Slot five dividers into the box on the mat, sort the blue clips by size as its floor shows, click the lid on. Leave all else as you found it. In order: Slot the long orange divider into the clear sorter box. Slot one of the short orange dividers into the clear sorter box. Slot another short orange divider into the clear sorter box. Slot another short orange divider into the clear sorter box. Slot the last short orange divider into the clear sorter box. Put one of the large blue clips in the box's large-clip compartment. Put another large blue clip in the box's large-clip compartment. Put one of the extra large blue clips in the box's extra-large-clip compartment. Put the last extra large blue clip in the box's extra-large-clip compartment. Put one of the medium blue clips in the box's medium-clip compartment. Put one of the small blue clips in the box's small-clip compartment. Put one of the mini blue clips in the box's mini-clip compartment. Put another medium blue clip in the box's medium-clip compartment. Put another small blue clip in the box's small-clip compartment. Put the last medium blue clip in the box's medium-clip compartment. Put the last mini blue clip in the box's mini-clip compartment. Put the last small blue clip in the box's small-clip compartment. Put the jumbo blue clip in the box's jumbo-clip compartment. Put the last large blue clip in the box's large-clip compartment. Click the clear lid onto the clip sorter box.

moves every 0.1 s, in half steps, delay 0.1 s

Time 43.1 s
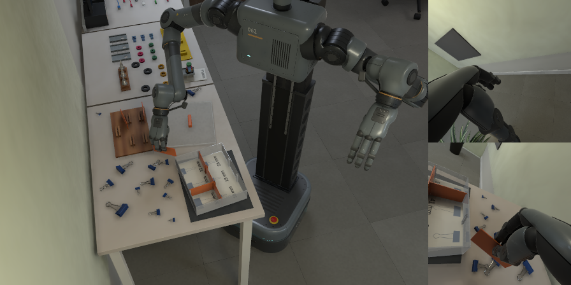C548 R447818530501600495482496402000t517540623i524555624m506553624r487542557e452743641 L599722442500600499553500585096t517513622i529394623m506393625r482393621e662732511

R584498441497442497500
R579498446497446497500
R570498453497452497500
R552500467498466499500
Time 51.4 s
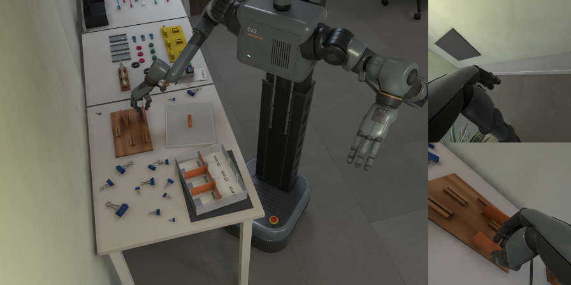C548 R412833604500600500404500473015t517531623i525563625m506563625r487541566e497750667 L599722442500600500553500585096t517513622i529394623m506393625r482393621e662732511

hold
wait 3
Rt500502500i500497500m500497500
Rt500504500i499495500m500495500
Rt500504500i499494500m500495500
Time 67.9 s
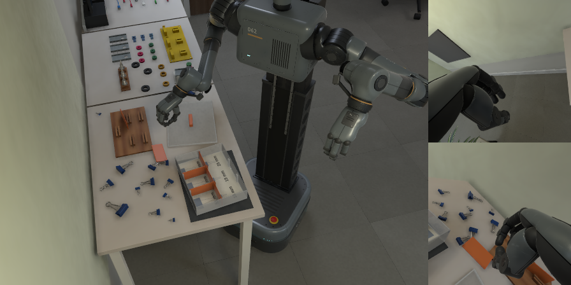C548 R446811556487598484419480445000t517536608i524551609m506544575r487540567e501756663 L583730448502600505558495582024t516473623i525433625m506433624r487460567e661728508

R478532486507522494500t500485500i502518500
R469544481511530490500t500484500i502519500 L500500500
R466548478510532487500t500485504i501518506
R464550477510534487500t500487507i501514508
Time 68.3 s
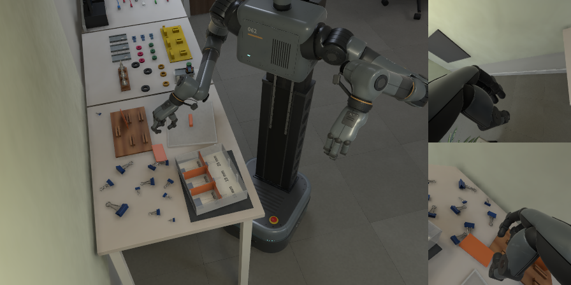C548 R440820553492599493408490462025t517519609i527576610m506544575r487540567e499768650 L583730448502600505558495582024t516473623i525433625m506433624r487460567e661728508

R468548479510532487500t500491506e480544427
R473538481508526488500t500494504
R481526489506518492500
R491512496502510496500
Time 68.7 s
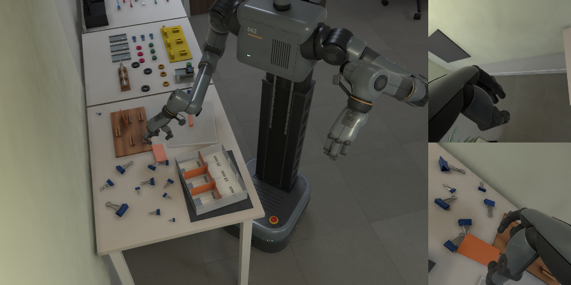C548 R435829549500600500402500481038t517509615i527584617m506544575r487540567e496775637 L583730448502600505558495582024t516473623i525433625m506433624r487460567e661728508

R498502499
hold
hold
hold
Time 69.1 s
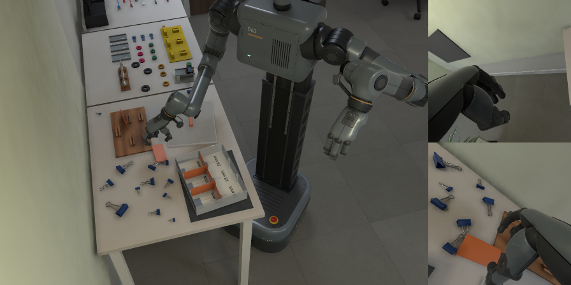C548 R434829549500600500402500482038t517509616i527584617m506544575r487540567e496776637 L583730448502600505558495582024t516473623i525433625m506433624r487460567e661728508

R500516500
R497532501
R497542501500498500500
R499542502
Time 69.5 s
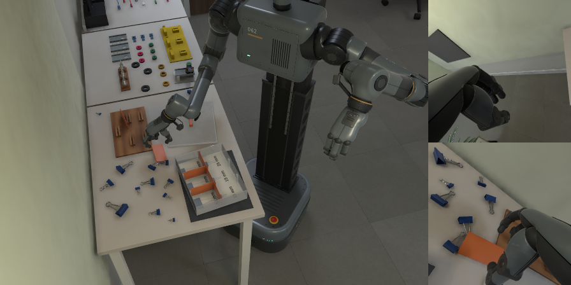C548 R434835549500600500402500482038t517509616i527584617m506544575r487540567e496776636 L583730448502600505558495582024t516473623i525433625m506433624r487460567e661728508

R500536500
R500528500
R500524500
R500520500
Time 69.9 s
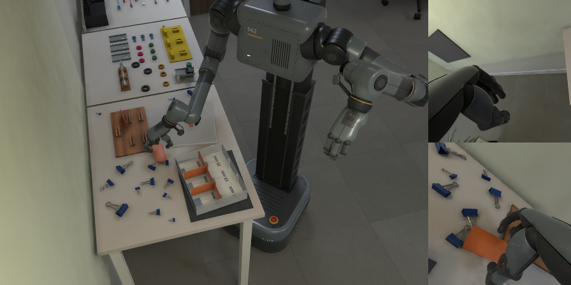C548 R434842549500600500402500482038t517509616i527584617m506544575r487540567e496777634 L583730448502600505558495582024t516473623i525433625m506433624r487460567e661728508

R504516502
R507512503
R511508505
R514502504
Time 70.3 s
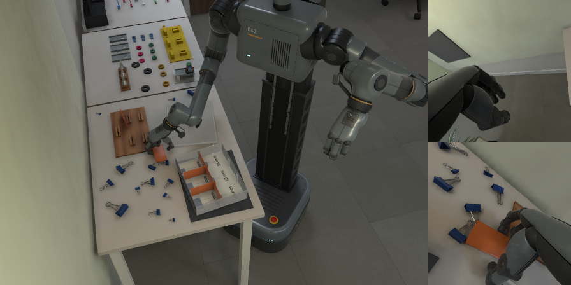C548 R435844550500600500402500482038t517509616i527584617m506544575r487540567e497777635 L583730448502600505558495582024t516473623i525433625m506433624r487460567e661728508

R515502505t500499500
R514502504e501498507
R509506504
R505508502
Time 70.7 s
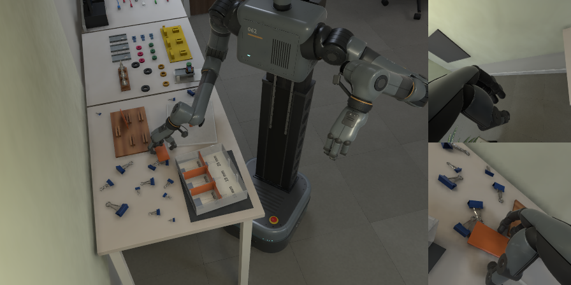C548 R438845550500600500402500482038t517510615i527584617m506544575r487540567e498776636 L583730448502600505558495581024t516473623i525433625m506433624r487460567e661728508

R505510504t500498500
hold
hold
Rt499497501i500499500
Rt500501496i500496496
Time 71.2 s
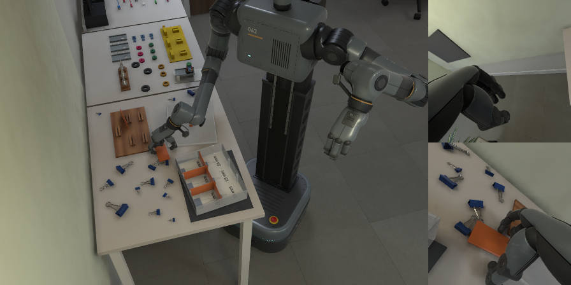C548 R438845551499600499402499482038t517510615i527585617m506544575r487540567e499776636 L584730448502600505558495582024t516473623i525433625m506433624r487460567e661728508

R501512503t500504493i500494493
R502512501
R500508500t500505496i500495496
R500504500t500505498i500495498
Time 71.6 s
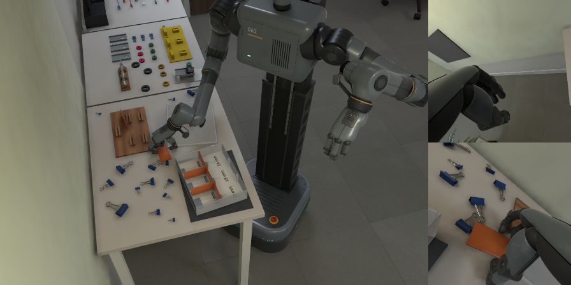C548 R439846551500600500402500482031t518514609i527579610m506544575r487540567e499777636 L583730448502600505558495582024t516473623i525433625m506433624r487460567e661728508

R500504500t500505499i500495499
R500506500t500505500i500495500
Rt500502500i500500501
R500504500i500498500
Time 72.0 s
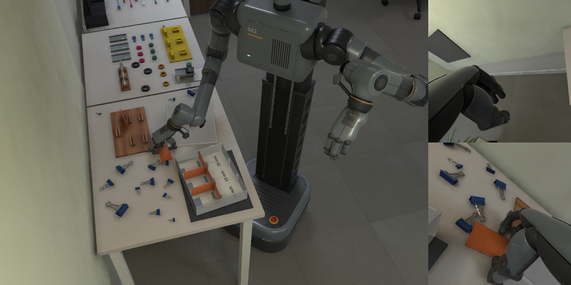C548 R438847551500600500402500482026t517517608i527575609m506544575r487540567e499777636 L584730448502600505558495582024t516473623i525433625m506433624r487460567e661728508

Rt500504499i500496499m500500497r500500497
hold
Rm500500497r500500497
Rm500500497r500500497
hold
